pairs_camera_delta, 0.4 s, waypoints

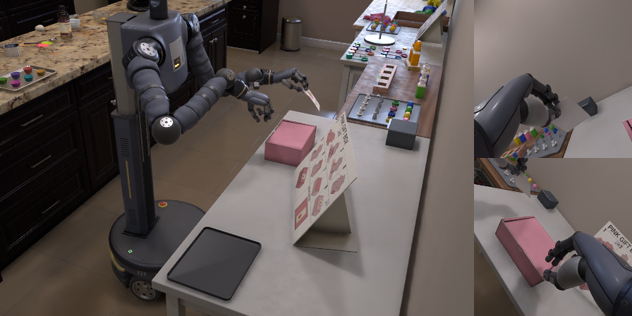R 95 -151 1807, 19 83 52, 98 -21 -2, 13, tips 16 33 124, 24 60 126, 6 60 126, -10 40 66, -21 39 60. L 280 -288 1977, 79 60 13, -57 63 54, 0, tips 15 -40 124, 23 -54 125, 6 -52 125, -10 -42 59, -22 -41 54. Base. Camera 964, 3 -86 -52

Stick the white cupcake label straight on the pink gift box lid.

R: position x=+145 y=+40 z=-37 rotation rx=+0.0 ry=+3.8 rz=+14.7 grip=-1 thumb thumb_x=+0 thumb_y=+0 thumb_z=+0 index index_x=+0 index_y=+0 index_z=+0 middle middle_x=+0 middle_y=+0 middle_z=+0 ring ring_x=+0 ring_y=+0 ring_z=+0 little little_x=+0 little_y=+0 little_z=+0 | L: position x=-56 y=+84 z=-110 rotation rx=-0.1 ry=+6.0 rz=+3.5 thumb thumb_x=+0 thumb_y=-3 thumb_z=-1 index index_x=+0 index_y=+1 index_z=+0 middle middle_x=+0 middle_y=+2 middle_z=-1 ring ring_x=+0 ring_y=+1 ring_z=+1 little little_x=+0 little_y=+0 little_z=+0
